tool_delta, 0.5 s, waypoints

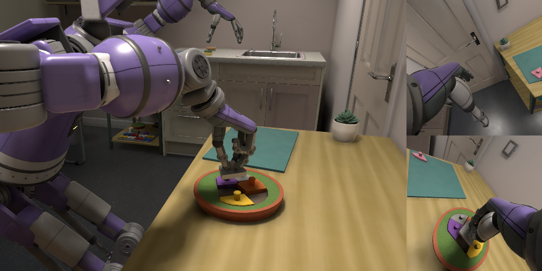R 61 291 626, 1 100 1, 92 -1 40, 7, tips 15 34 124, 23 57 125, 6 57 126, -10 41 62. L 81 102 1320, 0 100 0, -100 0 7, 96, tips 15 12 123, 21 -106 124, 4 -106 125, -13 -107 122. Base. Camera 381, 0 35 94, 100 -1 0

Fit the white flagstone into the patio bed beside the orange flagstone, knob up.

R490494504501499505493t500503499i500499500m500498498r500500500 L500500500500500500500
